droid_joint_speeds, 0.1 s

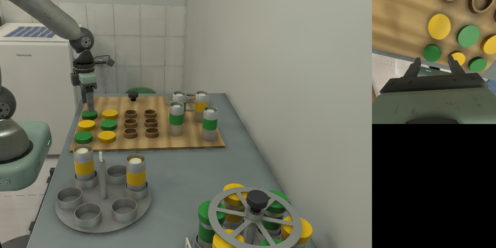R joints -37 -7 -9 140 -2 47 9, 290 126 914, 0 -1 -100, 35 -94 1, 69. Torso joints 423. Base. Camera 466 -972 1414, 14 87 -47, 99 -13 5

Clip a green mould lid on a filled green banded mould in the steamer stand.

[-0.01, 0.04, 0.01, 0.03, 0.01, -0.07, 0.01, 0.37, 0.000, 0.000, 0.000, 0.00]
